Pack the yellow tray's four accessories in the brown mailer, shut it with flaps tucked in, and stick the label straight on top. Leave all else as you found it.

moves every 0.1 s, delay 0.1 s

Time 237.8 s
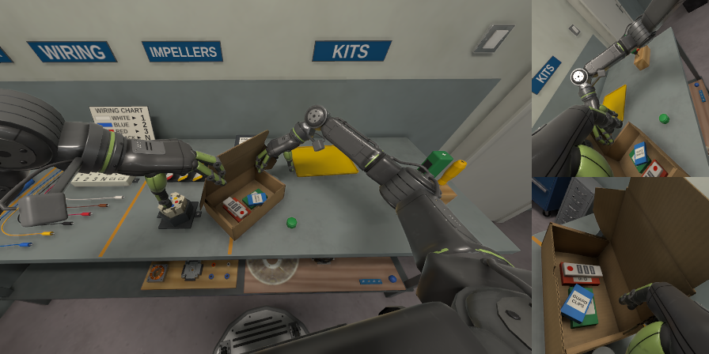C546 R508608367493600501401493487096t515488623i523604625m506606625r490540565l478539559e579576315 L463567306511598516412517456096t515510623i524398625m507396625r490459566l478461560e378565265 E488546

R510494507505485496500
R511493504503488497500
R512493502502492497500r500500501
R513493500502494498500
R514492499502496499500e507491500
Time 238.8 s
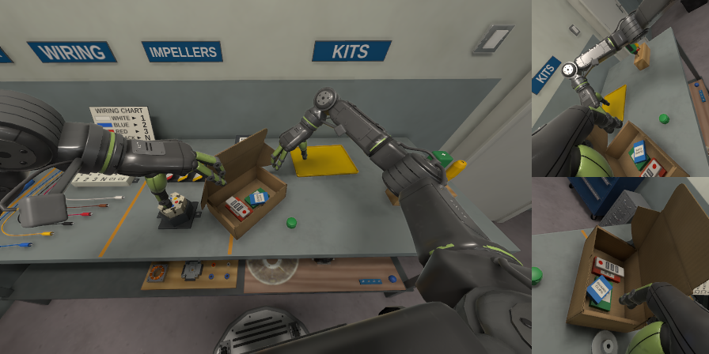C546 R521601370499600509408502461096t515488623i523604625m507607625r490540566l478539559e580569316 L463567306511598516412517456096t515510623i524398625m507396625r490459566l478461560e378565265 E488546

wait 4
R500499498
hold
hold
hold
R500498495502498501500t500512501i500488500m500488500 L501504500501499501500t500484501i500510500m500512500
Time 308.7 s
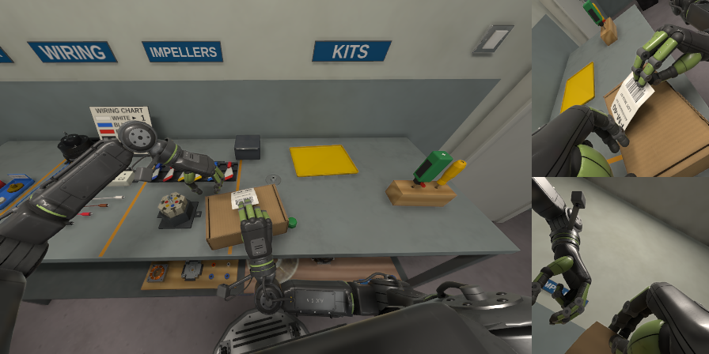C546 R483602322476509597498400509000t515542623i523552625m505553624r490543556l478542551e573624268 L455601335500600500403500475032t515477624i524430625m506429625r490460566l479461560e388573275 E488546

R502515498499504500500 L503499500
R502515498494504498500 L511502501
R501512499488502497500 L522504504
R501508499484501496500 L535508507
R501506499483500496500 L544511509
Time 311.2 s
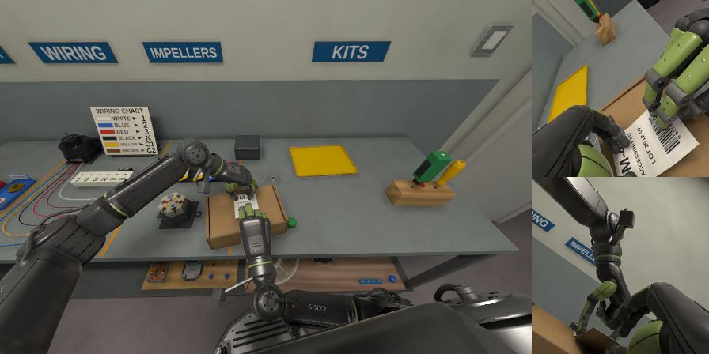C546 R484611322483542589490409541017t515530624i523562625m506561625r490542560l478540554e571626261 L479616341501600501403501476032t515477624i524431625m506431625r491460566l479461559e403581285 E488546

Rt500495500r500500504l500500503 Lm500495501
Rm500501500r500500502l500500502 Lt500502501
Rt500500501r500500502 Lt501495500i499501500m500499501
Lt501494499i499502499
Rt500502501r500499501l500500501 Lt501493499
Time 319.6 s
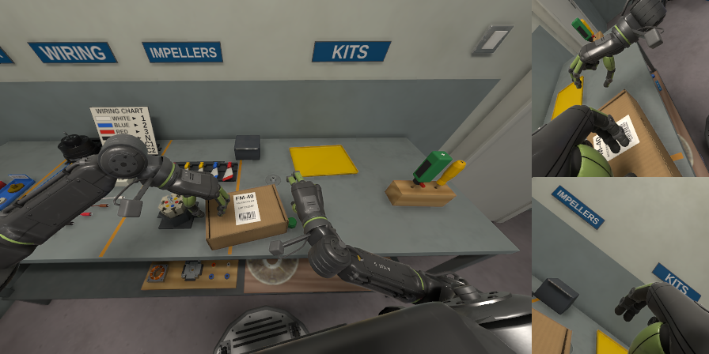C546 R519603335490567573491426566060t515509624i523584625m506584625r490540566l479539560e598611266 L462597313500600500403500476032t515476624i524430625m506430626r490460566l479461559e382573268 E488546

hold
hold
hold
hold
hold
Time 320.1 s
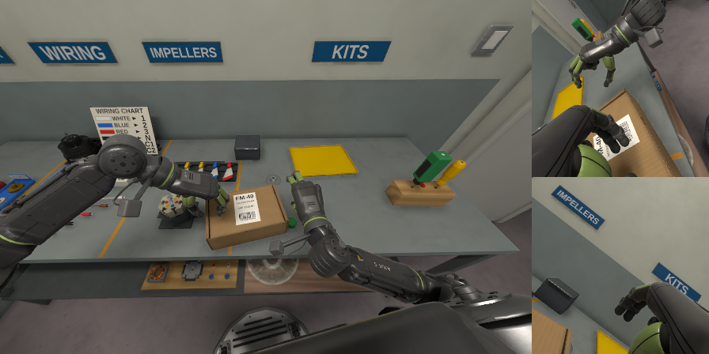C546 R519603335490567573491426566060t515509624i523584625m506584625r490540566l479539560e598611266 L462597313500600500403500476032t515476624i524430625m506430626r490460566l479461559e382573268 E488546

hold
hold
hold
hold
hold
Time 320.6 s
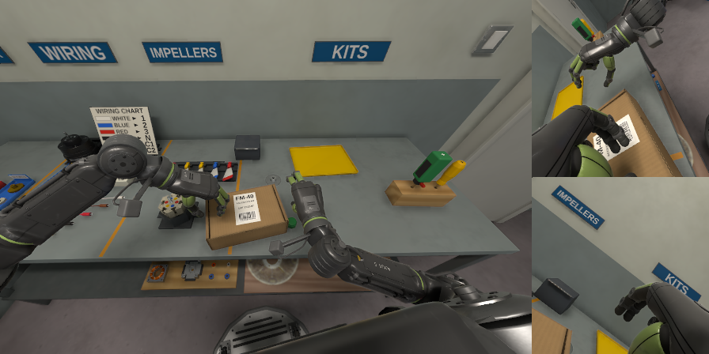C546 R519603335490567573491426566060t515509624i523584625m506584625r490540566l479539560e598611266 L462597313500600500403500476032t515476624i524430625m506430626r490460566l479461559e382573268 E488546

done
